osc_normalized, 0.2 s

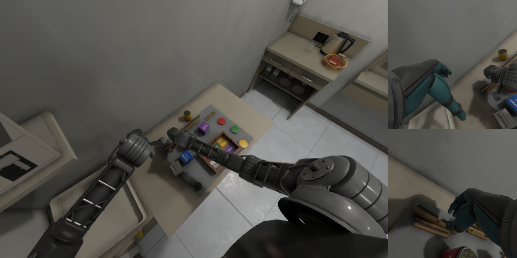R 575 -208 82, 8 -1 -100, 99 -12 8, 20, tips 15 29 124, 24 65 125, 6 64 125, -10 40 66. L 517 -50 357, 0 0 -100, -98 18 0, 96, tips 15 12 123, 21 -106 124, 4 -106 125, -13 -107 122. Base. Camera 207 -45 927, 34 -33 -88, -69 -72 0

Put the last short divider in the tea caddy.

[-0.011, 0.009, -0.069, 0.000, 0.000, 0.000, 0.58, 0.000, 0.000, 0.000, 0.000, 0.000, 0.000, 0.000, 0.000, 0.000, 0.000, 0.000, 0.000, 0.000, 0.000, 0.000, 0.000, 0.000, 0.000, -1.00, 0.000, 0.000, 0.000, 0.000, 0.000, 0.000, 0.000, 0.000, 0.000, 0.000, 0.000, 0.000, 0.000, 0.000, 0.000]
